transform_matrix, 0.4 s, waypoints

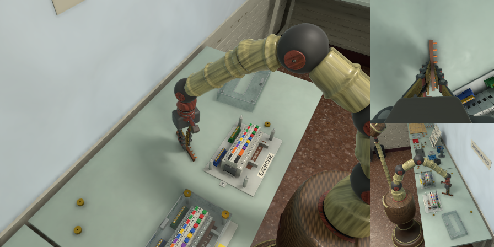R 625 -139 30, 1 0 -100, -70 -71 0, 10. Base. Camera 371 571 975, 23 -63 -74, -94 -34 0
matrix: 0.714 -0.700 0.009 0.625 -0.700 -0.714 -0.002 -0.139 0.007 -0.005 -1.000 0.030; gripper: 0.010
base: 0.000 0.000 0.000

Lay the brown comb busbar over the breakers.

matrix: 0.733 -0.680 0.007 0.611 -0.680 -0.733 -0.001 -0.141 0.006 -0.004 -1.000 0.135; gripper: 0.000
